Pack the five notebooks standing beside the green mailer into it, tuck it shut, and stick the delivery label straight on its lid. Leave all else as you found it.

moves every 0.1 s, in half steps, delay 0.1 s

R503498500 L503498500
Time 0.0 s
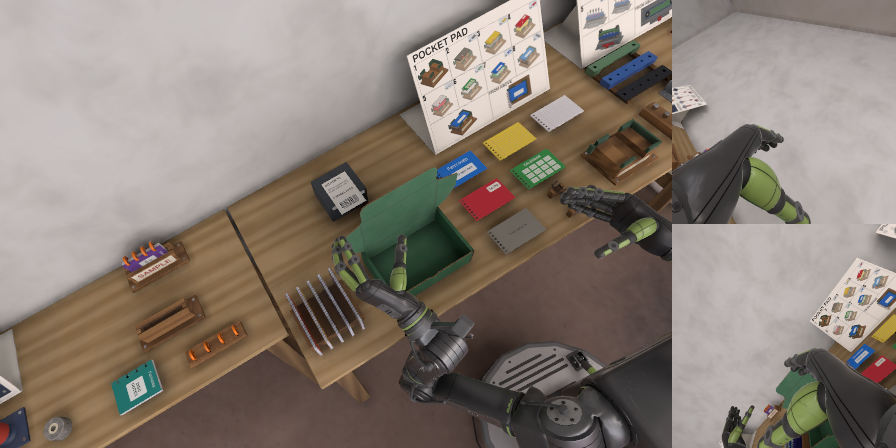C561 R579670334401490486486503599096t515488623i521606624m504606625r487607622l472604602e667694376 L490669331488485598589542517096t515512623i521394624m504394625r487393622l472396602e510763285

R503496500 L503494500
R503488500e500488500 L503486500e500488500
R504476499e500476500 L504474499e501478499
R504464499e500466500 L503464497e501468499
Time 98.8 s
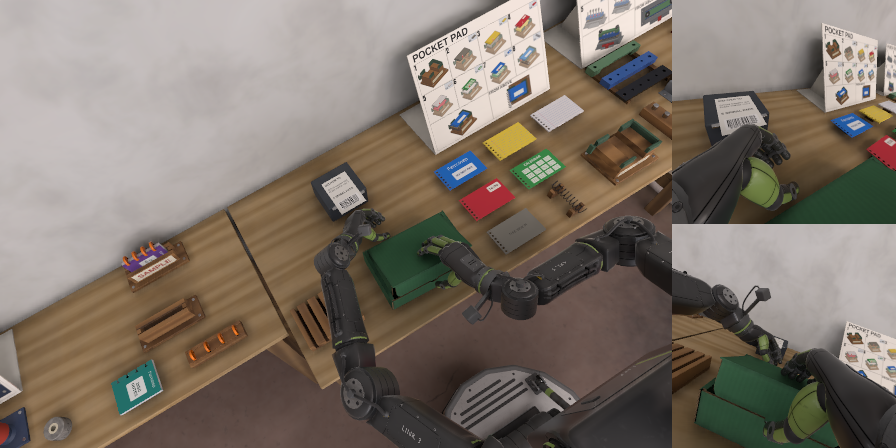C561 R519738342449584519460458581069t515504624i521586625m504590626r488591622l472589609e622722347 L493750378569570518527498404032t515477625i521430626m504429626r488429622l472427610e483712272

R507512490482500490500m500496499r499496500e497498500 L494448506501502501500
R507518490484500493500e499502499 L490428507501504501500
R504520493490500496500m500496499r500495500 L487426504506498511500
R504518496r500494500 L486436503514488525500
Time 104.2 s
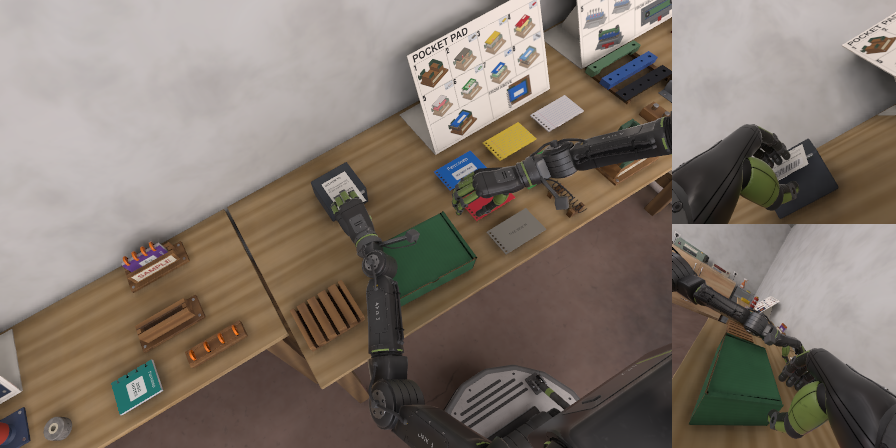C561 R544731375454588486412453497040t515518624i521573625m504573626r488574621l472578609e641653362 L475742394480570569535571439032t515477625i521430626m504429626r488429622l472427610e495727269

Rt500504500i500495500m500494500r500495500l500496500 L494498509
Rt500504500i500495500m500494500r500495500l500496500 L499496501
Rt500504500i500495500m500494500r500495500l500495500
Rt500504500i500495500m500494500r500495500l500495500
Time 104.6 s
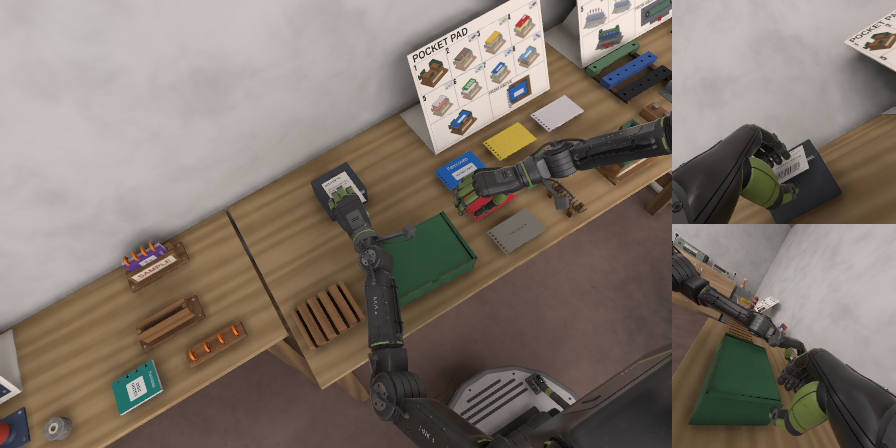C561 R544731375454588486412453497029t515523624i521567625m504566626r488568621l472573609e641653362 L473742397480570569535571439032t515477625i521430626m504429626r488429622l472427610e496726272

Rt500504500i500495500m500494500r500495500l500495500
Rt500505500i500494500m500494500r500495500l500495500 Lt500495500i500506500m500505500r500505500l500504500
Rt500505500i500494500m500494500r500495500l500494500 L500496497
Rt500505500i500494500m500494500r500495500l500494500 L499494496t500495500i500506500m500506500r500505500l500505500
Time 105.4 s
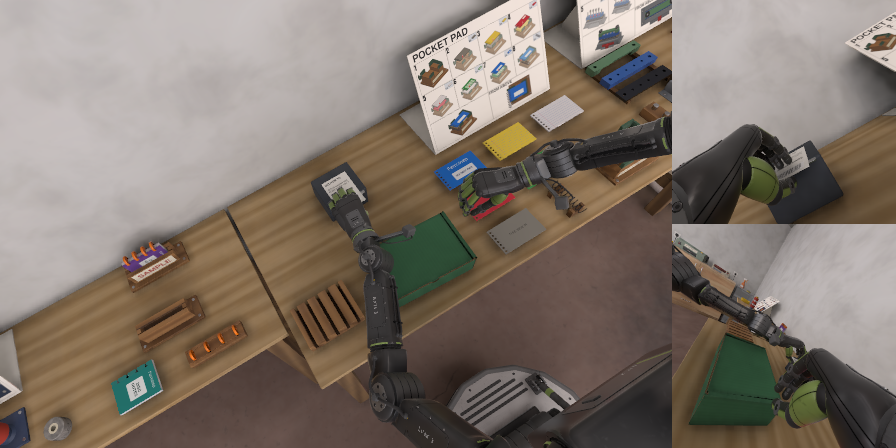C561 R544731375454588486412453497005t515533624i521554626m504551626r488556622l472559609e641653362 L473741396480570569535571439015t515469625i521439626m504438626r488437622l472435610e495726271

Rt500505500i500498500 L503492494t500495500i500506500m500506500r500505500l500506500
Rt499505500 L503492494t500495500i500507500m500506500r500505500
Rt499505500 L503494494t500494500m500506500r500505500l500505500
Rt500505499i500497499m500499500 L501494496t500494499r500506500l500505500
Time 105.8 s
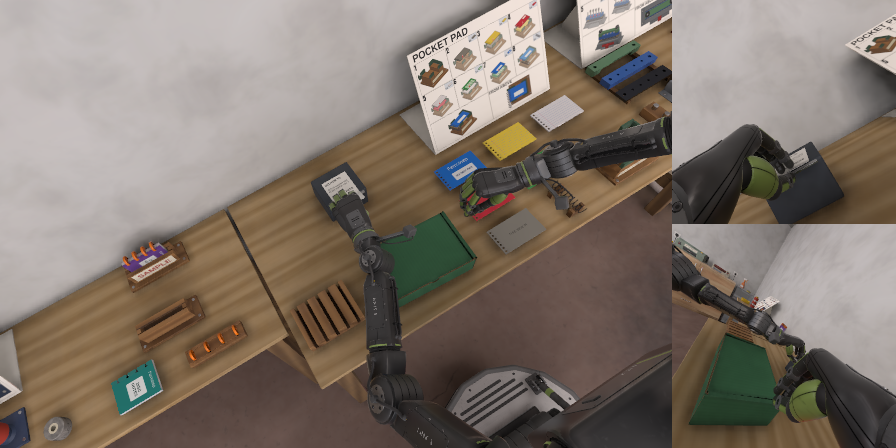C561 R544731375454588486412453497000t515539625i521551626m504550625r488551622l472553610e641653362 L474740396480570569535571439003t515463625i521446626m504445626r488443622l472442609e494726270

Rt501513495i499492497m500497499 L501494496t500497499i500504499m501502499r500508500l500507500
Rt502515494i499491496m500496498 L501494496t500494498i499506498m501503498l500506500
Rt501508497i500495498m500498499 L501496496501500499500t501490496i499508497m501505497r500503499
Rt501502499i500497499m501500500 L501496496t501486495m500504498r501504498
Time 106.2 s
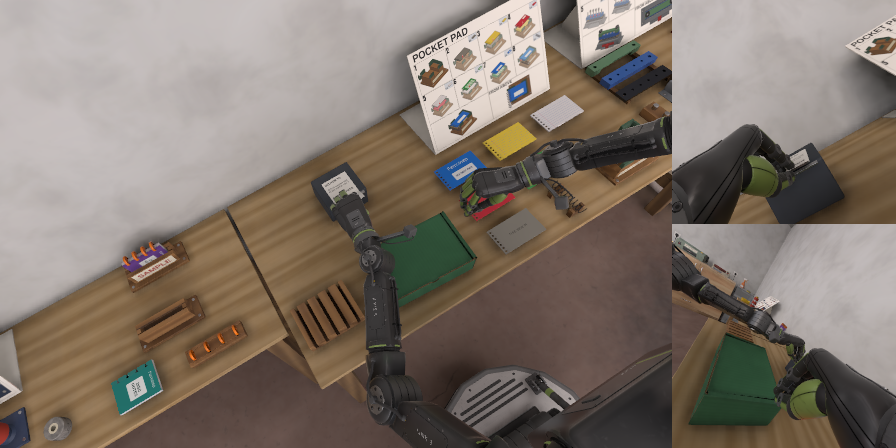C561 R544731375454588486412453497000t514543624i521551626m504549625r488551622l472553609e641653362 L474740395480570569535571439000t515462625i521449626m504447626r487449623l472449610e494725270

Ri500497499 L500488497l500501500
L499478499i499507497
L497472503i499508497
Ri500498499 L496470504t502489496m500504498r500501499
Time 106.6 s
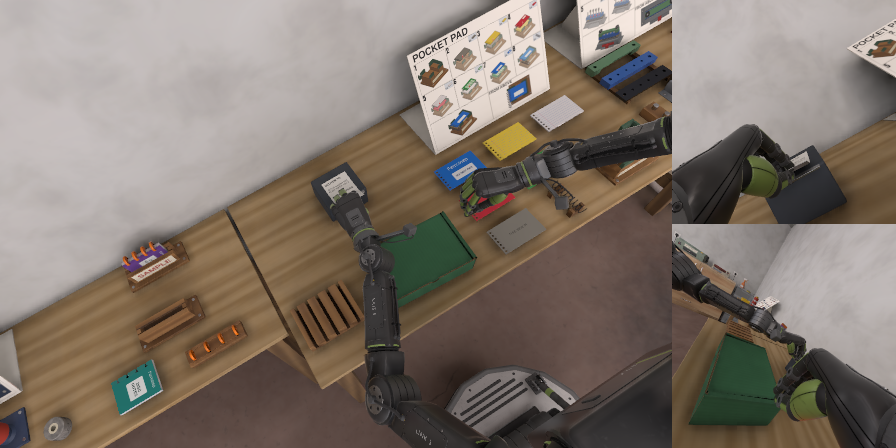C561 R544731375454588486412453497000t515541624i521551626m505550625r488551622l472553609e641653362 L474737396481569569535571439000t515460624i521449626m504448625r488451622l472451609e493725270

L496466504
L496460504501500501500
L499454499506500503500
L503450492509500506500e487492496
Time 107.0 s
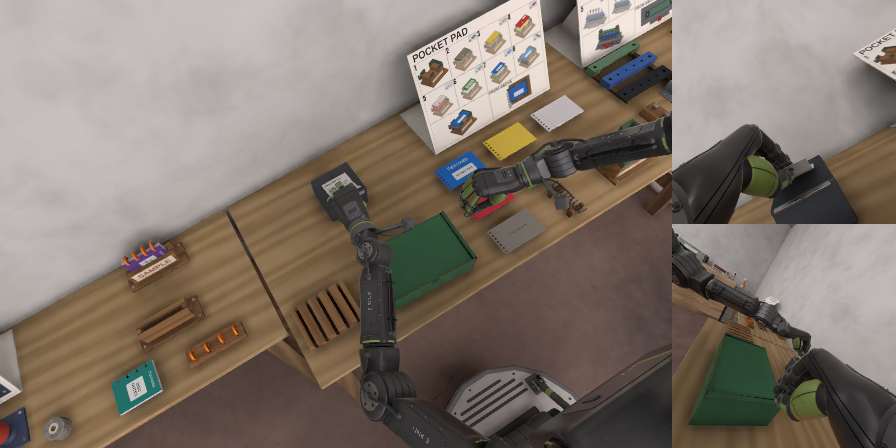C561 R544731375454588486412453497000t515541624i522551626m505550625r488551622l472553609e641653362 L473730397480569569535571439000t515460624i521449626m503448625r488452621l472451609e490721272

L514446477513500507500
L531444460518502510500
L552464445517502511500
L571490435513502507500
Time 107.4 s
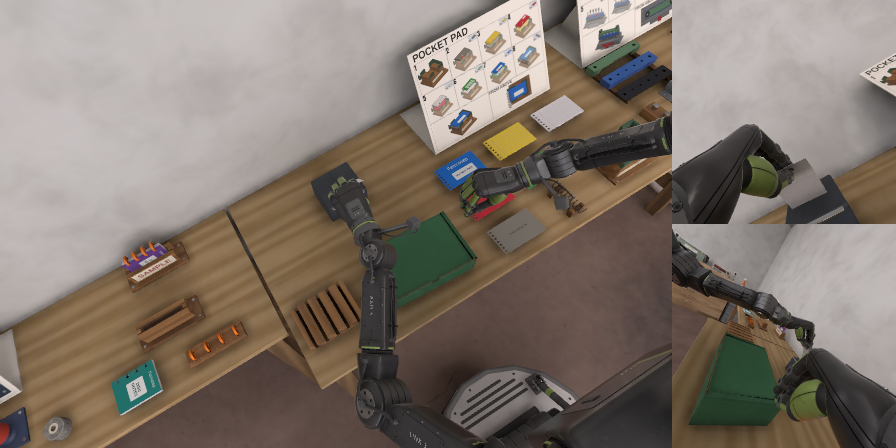C561 R544731375454588486412453497000t515541624i522551626m505550625r488551622l472553609e641653362 L476719393477561576531579446000t515460624i521449626m503448625r488452621l472451609e488723267

Ri499497499 L580504433511504506500e527552445
L582506432511504506500e530548445
L582506432510504507500
L580506430510504507500
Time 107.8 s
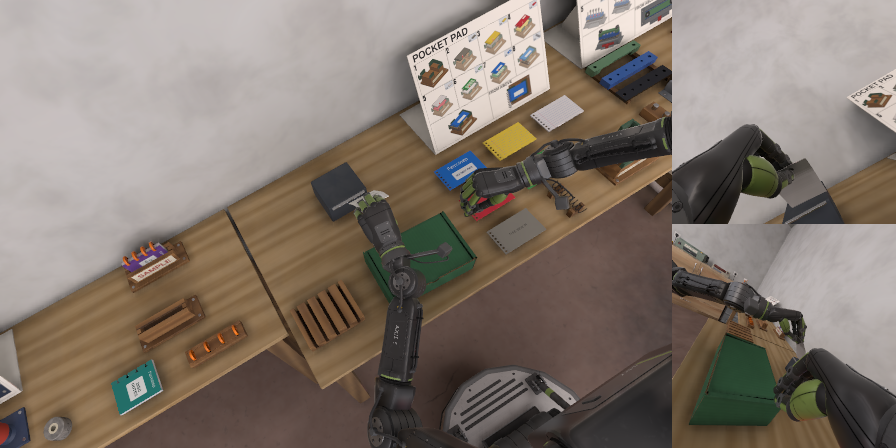C561 R544731375454588486412453497000t515541624i521551626m505550625r488551622l472553609e641653362 L492718378476552582526585453000t515460624i521449626m503448625r488452621l472451609e494734255

L580508430510504504500
L578510430510504504500e545536443
L565516435507502504500e537528443
L549522442503502503500
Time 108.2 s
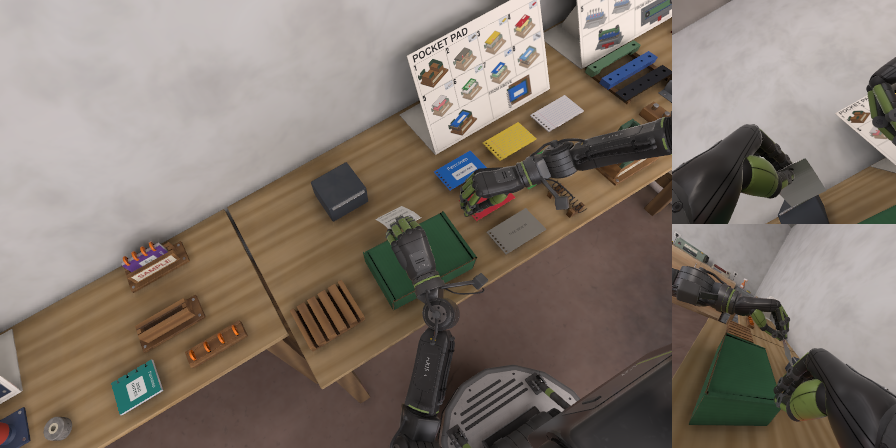C561 R544731375454588486412453497000t515541624i521551626m505550625r488551622l472553609e641653362 L509719363476545586521589459000t515460624i521449626m503448625r488452621l472451609e503744242

L532522456501502501500
L518516470
L508508483
Ri500497499
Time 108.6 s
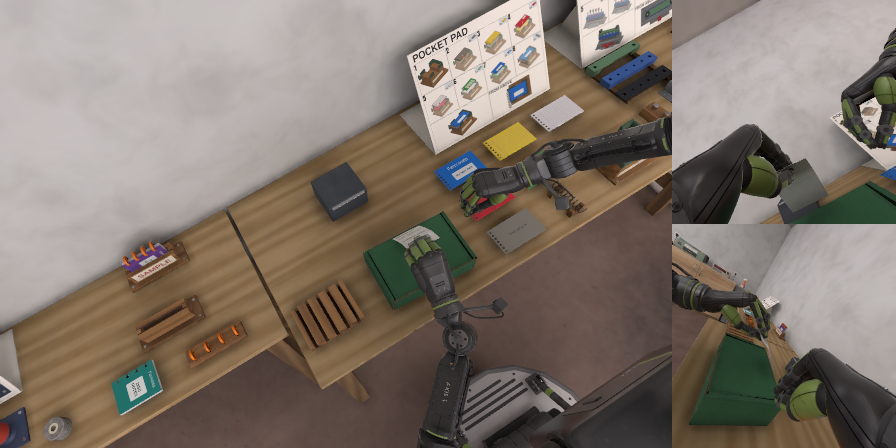C561 R544731375454588486412453497000t515541624i521551626m505550625r488551622l472553609e641653362 L517723353476543587520590461000t515460624i521449626m503448625r488452621l472451609e509747232

hold
hold
L501506496506500500500
R499498496 L504514490510500501500
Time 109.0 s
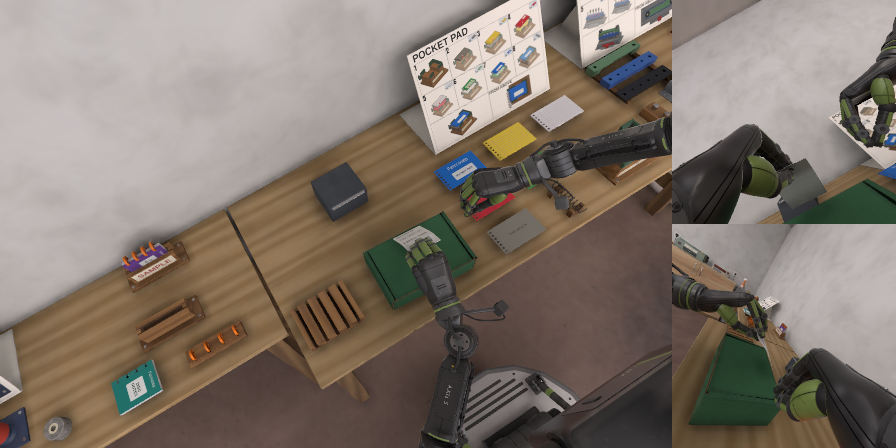C561 R544731375454588486412453497000t515541624i521551626m505550625r488551622l472553609e641653362 L517724352476543587520590461000t515460624i521449626m503448625r488452621l472451609e509747231

R486500492e496514504 L507520487507502501500
R469502486e490524507 L506520486506502500500
R445504479501500501500e477532509 L506524486504500501500
R428506473e465542510 L507526484
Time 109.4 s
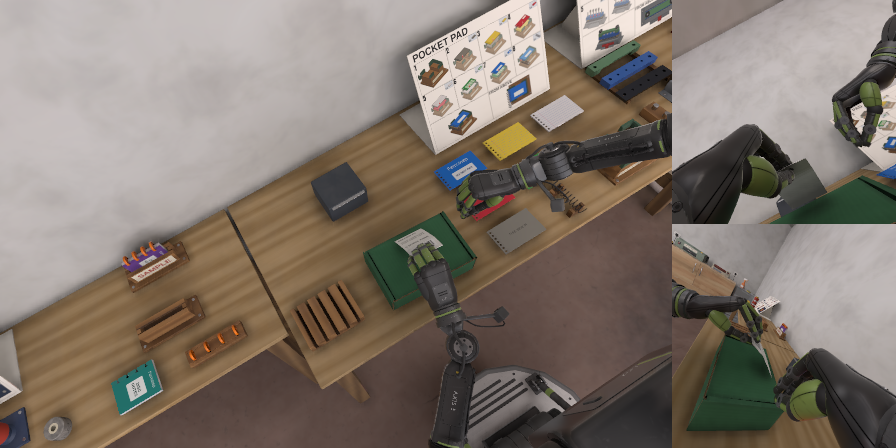C561 R541731374454588486412453497000t515541624i521551626m505550625r488551622l472553609e640655363 L518727350477538590519592466000t515460624i521449626m503448625r488452621l472451609e514749227

R424508472e453538507 L506522486497500497500
R429510472 L504520487493500496500
R445514473 L504516490489500494500
R459516479 L503514494484500493500
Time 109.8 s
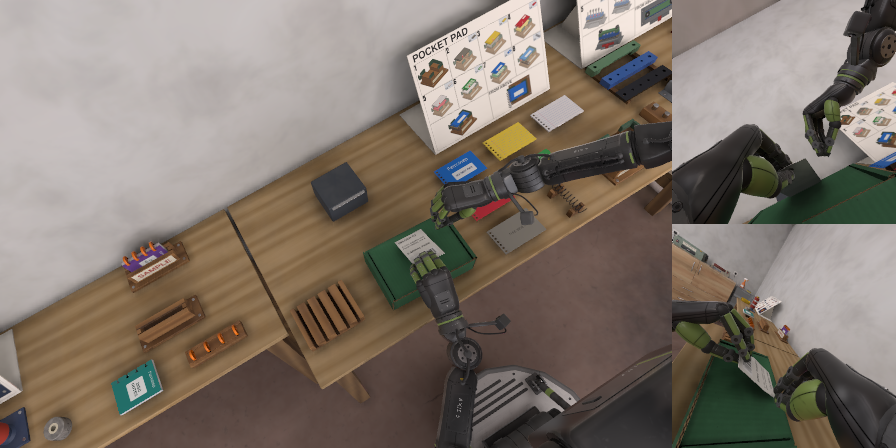C561 R525734368454588486412453496000t515541624i521551626m505550625r488551622l472553609e630663364 L519733348477540589520591464000t515460624i521449626m503448625r488452621l472451609e516749223

R469520480 L501510499483500492500
R472522480 L500508500482500490500
R476522482 L500506500484500493500
R480518486 L501504499490500496500
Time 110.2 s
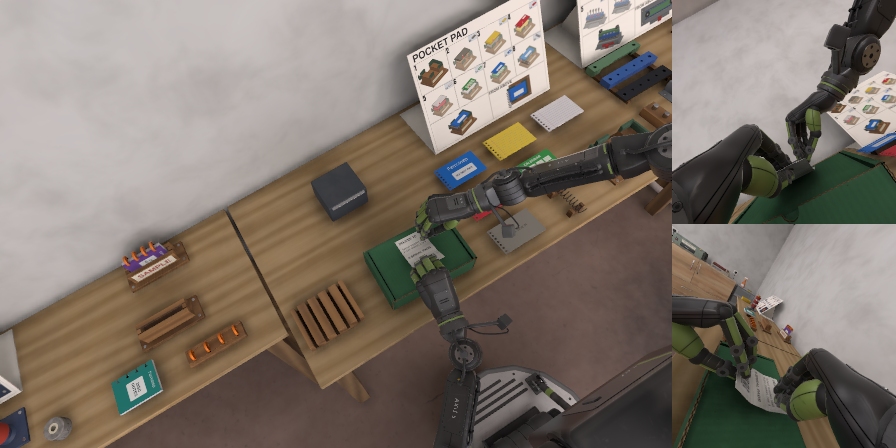C561 R517739364454588486412453496000t515541624i521551626m505550625r488551622l472553609e624669364 L520736347480552583526584453000t515460624i521449626m503448625r488452621l472451609e514748224

R489508492 L501502499494500497500
L501498499
R503498497
hold
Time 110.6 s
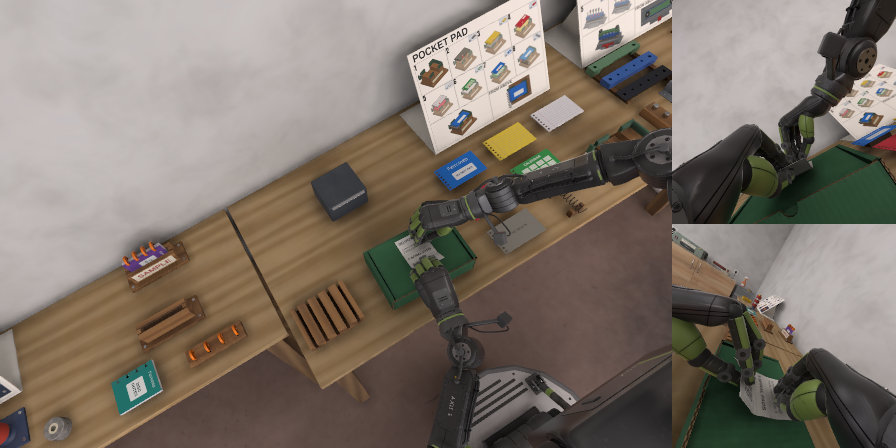C561 R514741362454587486412453496000t515541624i521551626m505550625r488551622l472553609e621672364 L520738347481557580527581449000t515460624i521449626m503448625r488452621l472451609e512748225

hold
hold
hold
R503496500
hold
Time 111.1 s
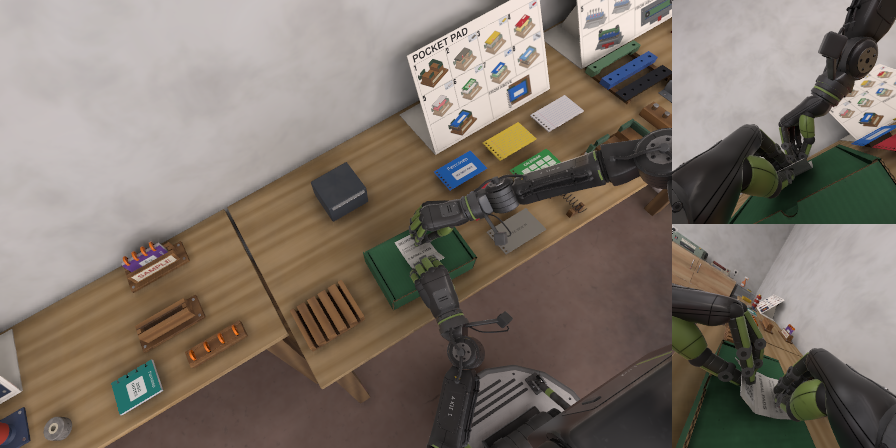C561 R514741362454587486412453496000t515541624i521551626m505550625r488551622l472553609e622672364 L520738347481557580527581449000t515460624i521449626m503448625r488452621l472451609e512748225

Lm501503499
hold
hold
R501506499
R500518497501502499500
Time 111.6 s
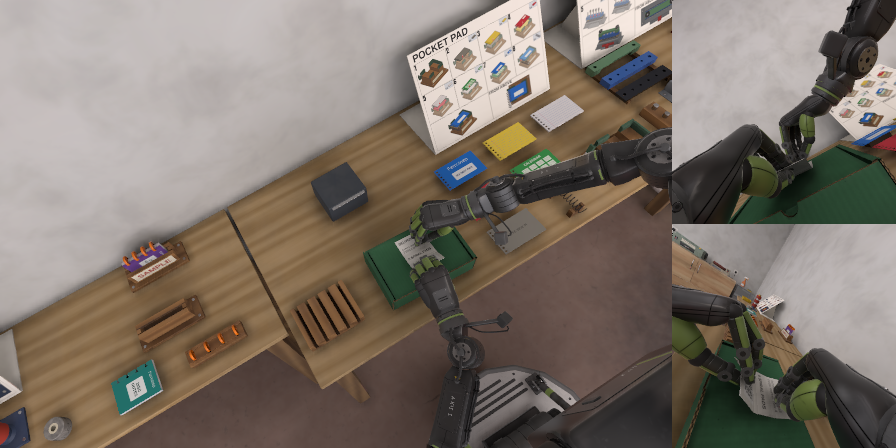C561 R514741362453587486412453496000t515541624i521551626m505550625r488551622l472553609e622672364 L520738347481557580527581449000t515460624i521449626m504448626r488452621l472451609e512748225

R500522497
R501518499499500499500t502514495i499490496m500496498
Rt503524488i498483492m500492496
R500512497t504530484i497477490m500488495r500496500l501496500
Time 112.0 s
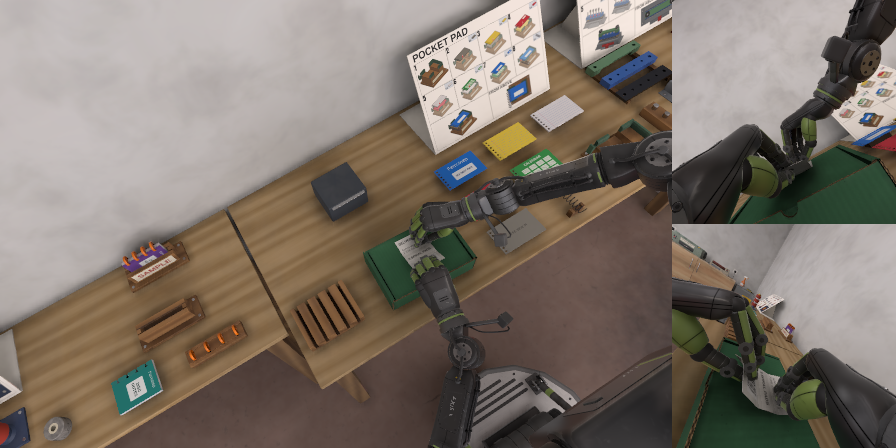C561 R514743362453587486412452497000t515545623i522552626m504551625r488551622l472553609e621674364 L520737347481557580527581449000t515460624i521449626m504448626r488452621l472451609e512748225

R501512499
Rm502490496
Rt506525485
hold
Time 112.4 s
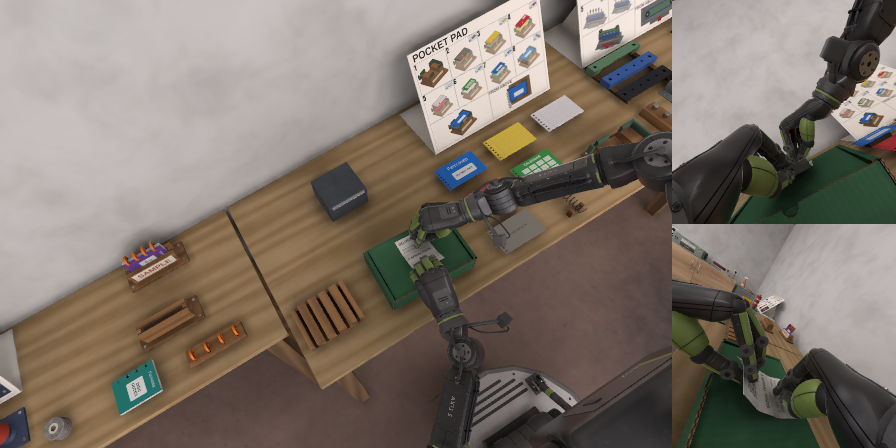C561 R514743362453587486412452497000t513548622i522549625m503549625r488547622l473549610e621674364 L520738347481557580527581449000t515460624i521449626m504448626r488452621l472451609e512748225

hold
Rm500490495
Rt504522487i497483492m499491496
Rt503515492i498488495m499494498
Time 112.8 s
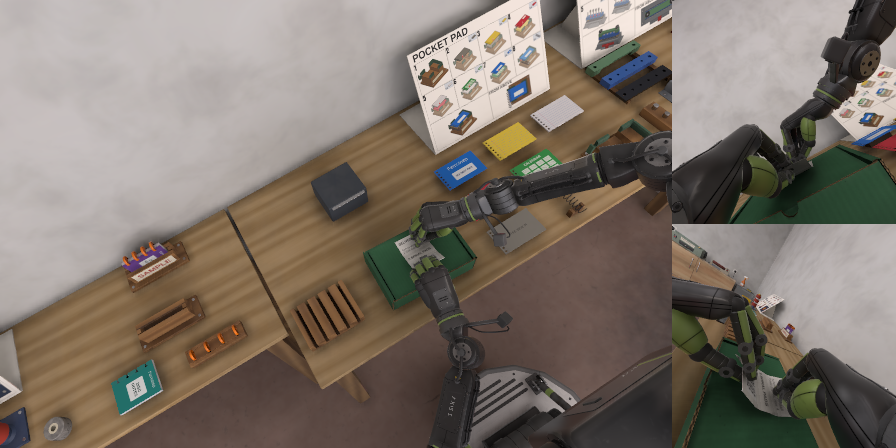C561 R514743362453587486412452497000t514548622i522549625m505549625r488547622l473549609e621674364 L520738347481557580527581449000t515460624i521449626m504448626r488452621l472451609e512748225

Rt502506496i499493497m500497499
R500498500500500500500t501497500i500498499m501499500
R501494499t500495501i500499500m501500501
R497492497500502497500i500501500m500502501r500502500l500501500
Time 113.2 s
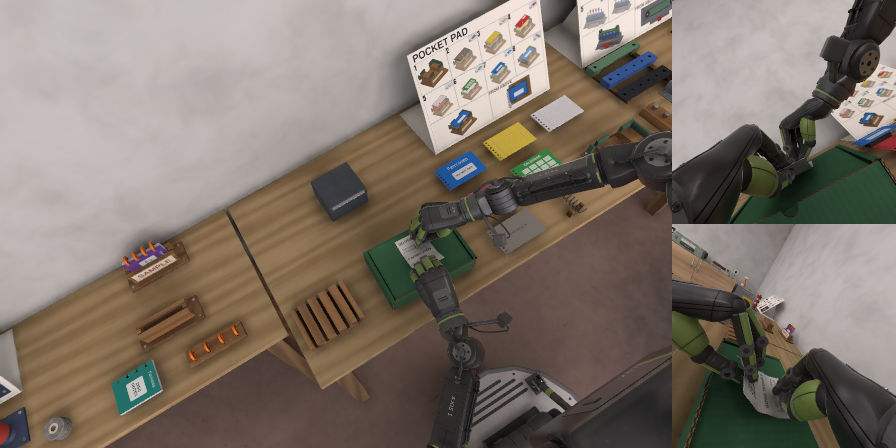C561 R513743362453587486412452496000t513546621i523549625m503548625r488547622l473549609e621674364 L520738347481557580527581449000t515460624i521449626m504448626r488452621l472451609e512748225

R477492486t500497500r500504500l500504500 Lt503490497
R455494472
R462508479
R484518490
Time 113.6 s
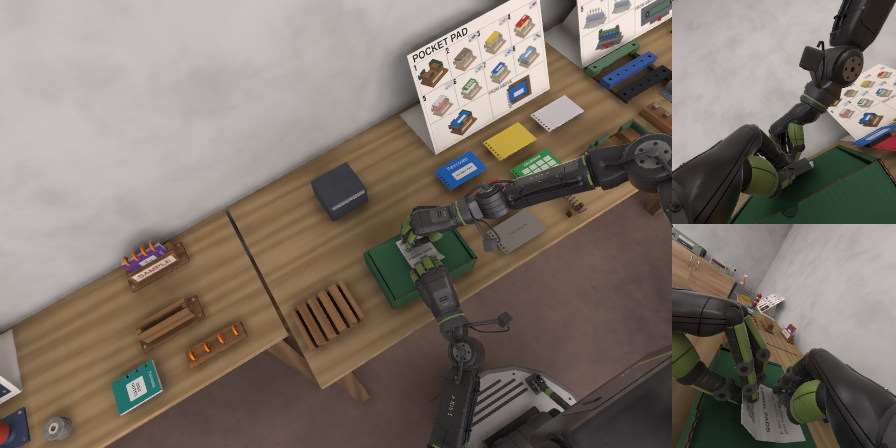C561 R507742358454588486412453497000t513544621i523551625m503550626r488550622l473553609e617673363 L520737347481557580527581449000t515460624i521449626m504448626r488452621l472451609e512748225

R499514499
hold
hold
L499494501t502492497i500507497
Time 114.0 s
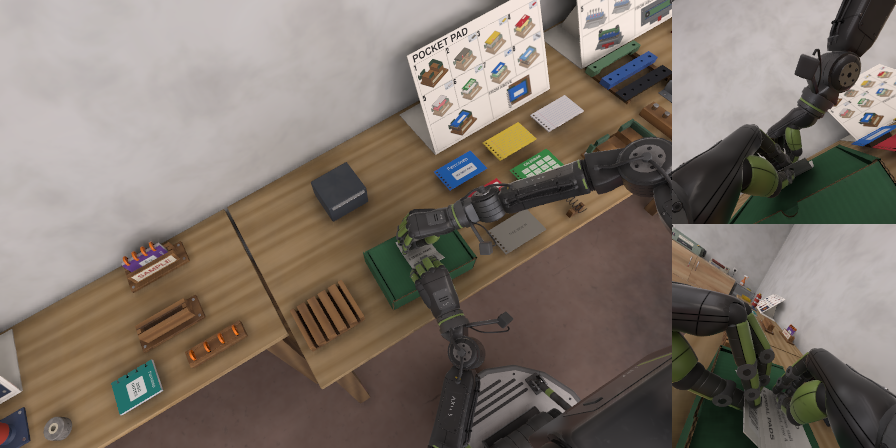C561 R506743358453588487412453497000t513543621i523551625m503549624r488551622l473553609e615676362 L520737347481557580527581449000t515460624i521449626m504448626r488452621l472451609e512748225

Ri499499500 L499490501t501497499i500503499m500501499
Rt500500501 L499490501t500501500i500499500m500499500r500499500l500499500
L500492500t500503500i500497500m500497500r500497500l500497500
L500492500t500505500i500492501m500495500r500494500l500495500
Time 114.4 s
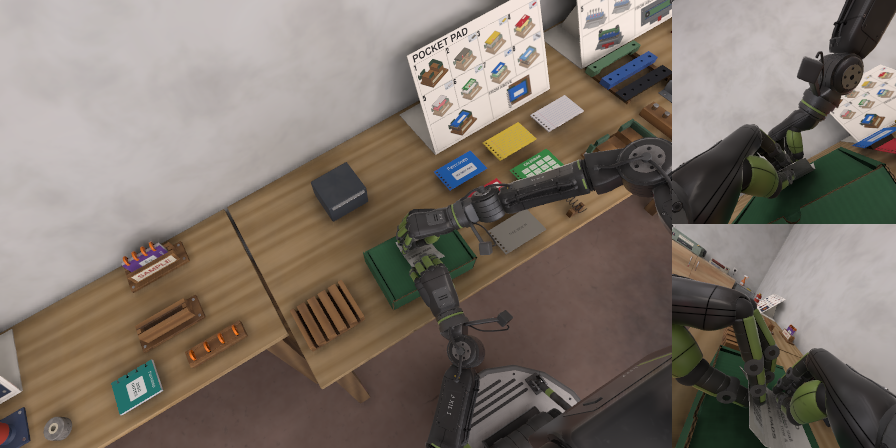C561 R506743358453588487412453497000t513543622i522551626m503549624r488551622l473553609e615676362 L520736347481557580527581449000t515461624i521448626m504448626r488452621l472451609e511748226

Rt501511496i499492497m500498500 Lt500510500i500487500m500490500r500488501l500485500
Rt503523489i498485493m501495498 L501496496t500510500i500490500r500489501
Rt505529485i497482491m501493497 Lt500509500i500496499r500491501l500491500
R501512499499500499500i495486493m501493497 L503496494r500496500l500497500
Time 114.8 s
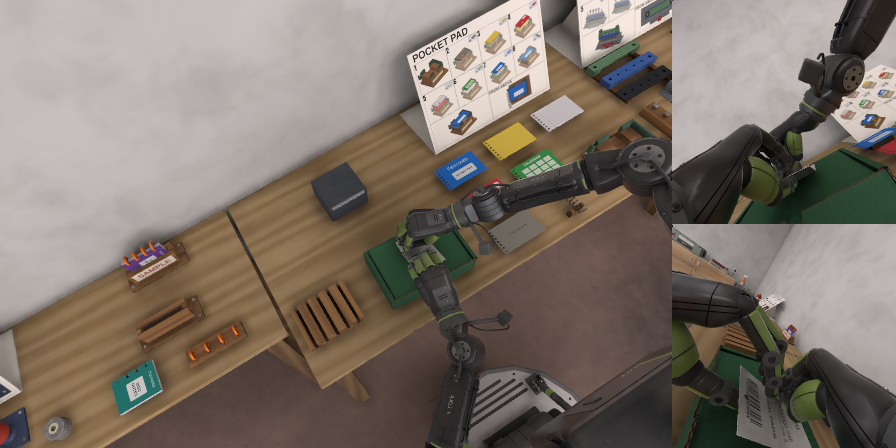C561 R506743358453588487412453497000t515550620i525545624m503549624r488551622l473553609e615676362 L519735348481557580527581449019t515472625i521437626m504438626r488440622l473437609e511747226

Rt503516492i495491496m501492498r500496500l500496500 Lt500503499l500499500
Ri498489495m502494498r500501500l499500500 L504496493t500501499
R506512500t506515492i499487493r500501500 L504496493t501499499
Rt506517491i499486492m502494496l500502500
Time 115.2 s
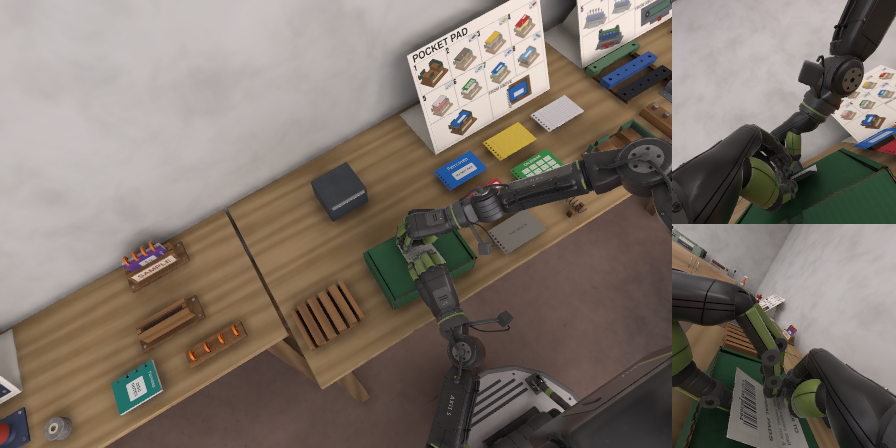C561 R505743358453587487412452497000t513554618i521547624m503549624r488550622l472551609e615676362 L520735347481557580527581449023t514475624i521438625m504437626r487437622l473435609e511747225

Rt504514492i499488494m501494497 L503496494t502497500
Rt502506496i500493497m501496498 L504496493
Rt502498500i502497500m501498500 Lt502497501
Rt501490502i503502501m501500501 Lt502497500
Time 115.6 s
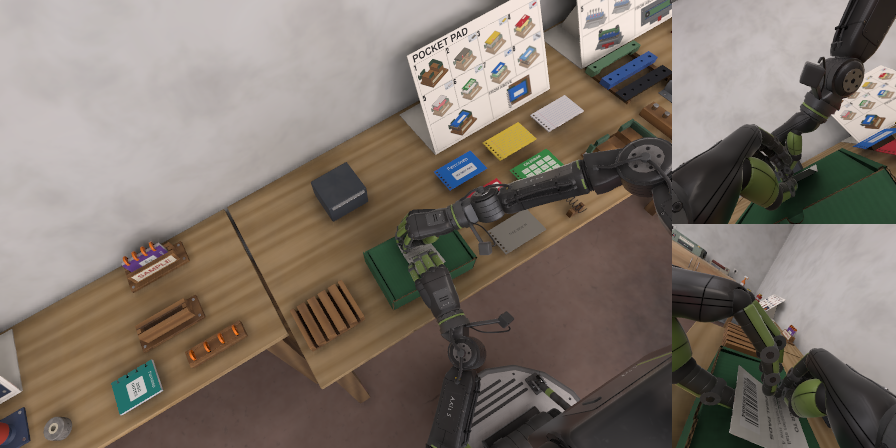C561 R506743358453587487412453497000t513555618i522546624m503550624r488551622l472553610e615676362 L520735346481557580527581449020t514473624i521438625m504437626r487437622l473435609e511747225

Rt499489503i501503502
Rt498490503 L503498497t502498500
Rt498490503m500501502
Rt497491502i501502501 L503498497t500498500
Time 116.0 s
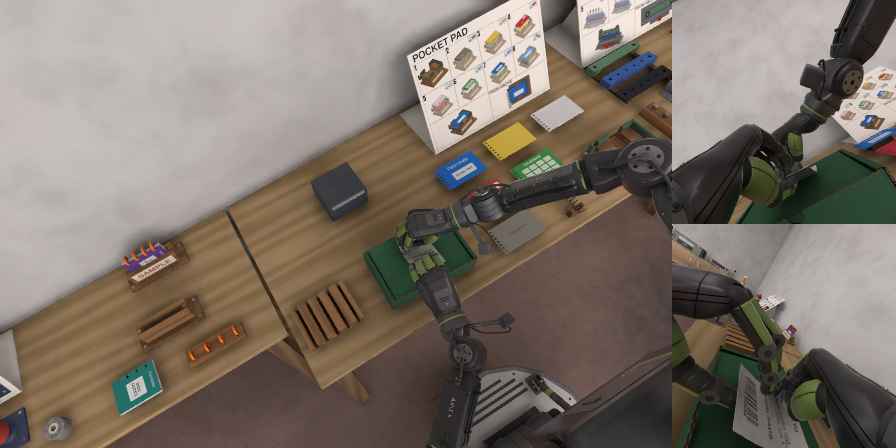C561 R506743358453587487412452497000t514552618i523548625m503549624r488551622l472553610e615676362 L520735346481557580527581449018t516470624i521438625m504437626r487437622l473435609e511747225

Rt497491502 L506496486
Ri502503501 L510492473
Rt496491502i502504501 L511484455
L505478441499502499500
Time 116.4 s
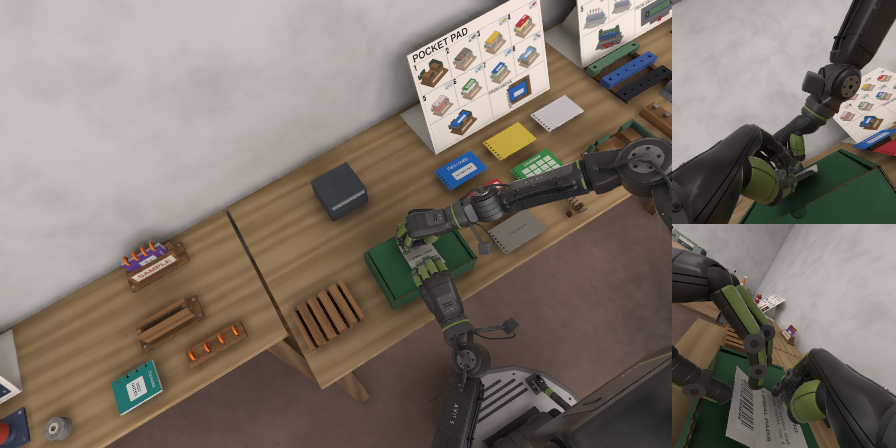C561 R506743358453587487412452497000t514551617i524546624m503549624r488551622l472553610e615676362 L522734342481557580527581449016t515469624i521438625m504437626r487437622l473435609e511747222

R506502497t496491502i502505502 L472468444496504493500e443464452
R508492491 L435462455493508490500e404440458
R518492467i503505502m500501501 L416458465493510487500e388418459
R527496448 L412456466491510486500e391402456
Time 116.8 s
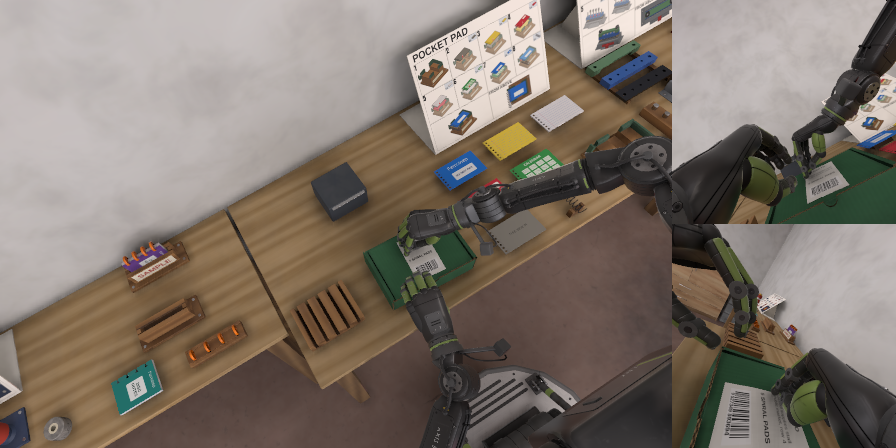C561 R507742357454588487412453497000t514550616i525549625m503548624r488551622l472553610e615675363 L513727330488561578529578444016t515469624i521438625m504437626r488437622l473435609e500740212

R523508460t495493502 L415454466491510489500e402386454
R513516484i500501500 L418458469491510489500e418376452
R506514494 L426462475493508490500e440382458
R504512496m500502501 L436468479494506492500
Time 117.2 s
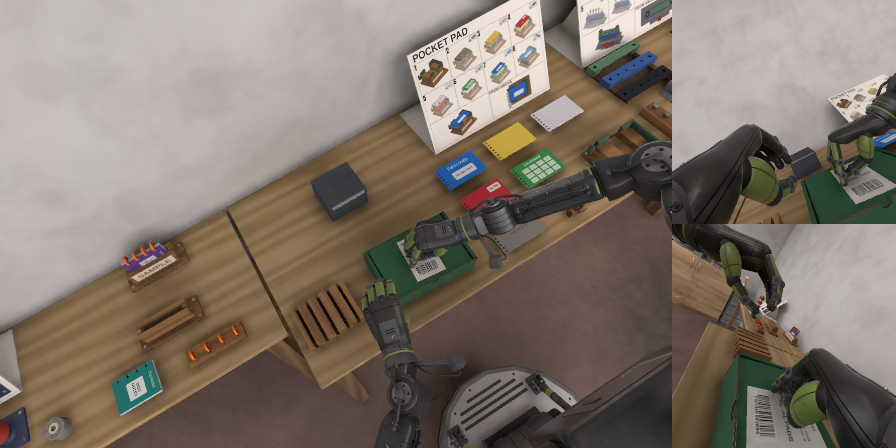C561 R510743350453587487412453497000t514548616i526551626m504548624r488551622l472553610e622681364 L494719324500567575532571437016t515469624i521438625m504437626r488437622l473435609e478715201

R506502497 L456478485496506493500
R511492500 L473486490497504494500
R533490513t495495503i499499500m500501501 L489490494
R552494524i498498500
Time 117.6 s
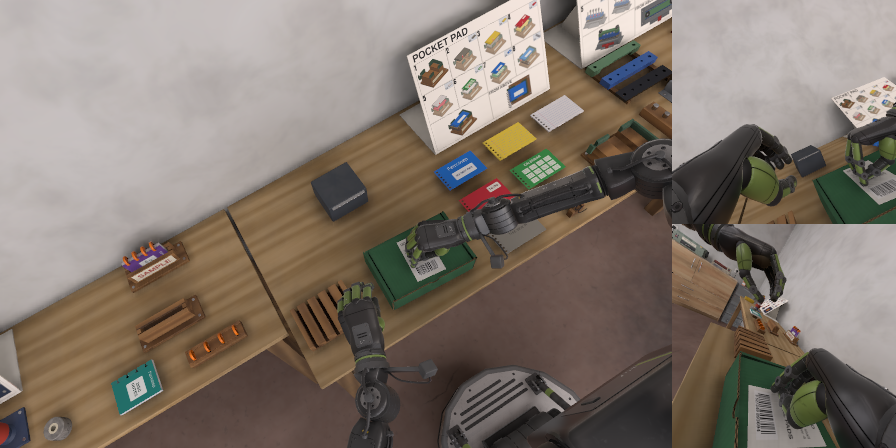C561 R511742350454588487412453497000t515548616i526552626m504548624r488551622l472553610e623680364 L485715321507569572533567433016t515469624i521438625m504437626r487437622l473435609e472698196

R541506518t494486503i497500500m500503501
R518516507t494487503 L503498500
R504514501
R503510500t497493501
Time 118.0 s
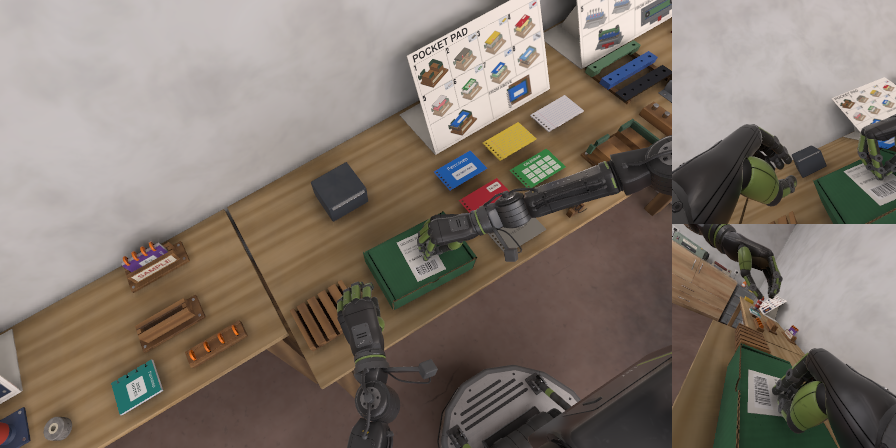C561 R518743353453587486412452497000t511539619i523549625m504549624r488551622l472553610e629679365 L485715321506569572533567434016t515469624i521438625m504437626r487437622l473435609e472697195

R501500499t499494502
R506490491t500495503i500502501
R517490469t501492503i499501500
R528496449t503506499i498494498m501497499
